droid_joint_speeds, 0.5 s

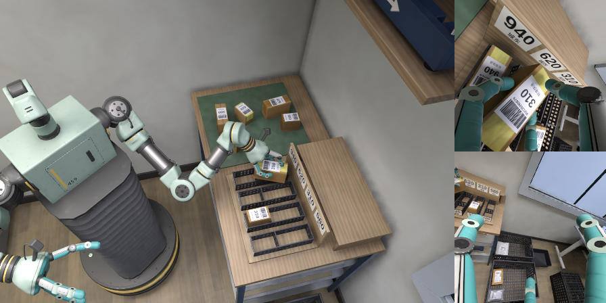R joints 73 56 -27 132 -128 88 -80, 484 -182 483, 73 58 -35, 61 -79 -5, 142, tips 0 -82 147, 71 41 147, -71 41 147. L joints 54 -2 55 109 115 120 -81, 537 538 189, 59 35 -73, 63 37 68, 55, tips 0 34 147, 32 -17 147, -32 -17 147. Torso joints 384. Base. Camera 871 -91 1317, -38 41 -83, 74 67 -1

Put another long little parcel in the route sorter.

[0.00, 0.00, 0.00, 0.00, 0.00, 0.00, 0.00, 0.00, 0.000, 0.000, 0.000, 0.000, 0.000, 0.000, 0.000, 0.000, 0.000, 0.18, -0.15, -0.29, -0.84, -0.40, -0.75, 1.58, 0.72, 0.000, 0.000, 0.000, -0.006, 0.000, -0.002, 0.006, 0.000, -0.002, 0.000, 0.000, 0.000, 0.000]
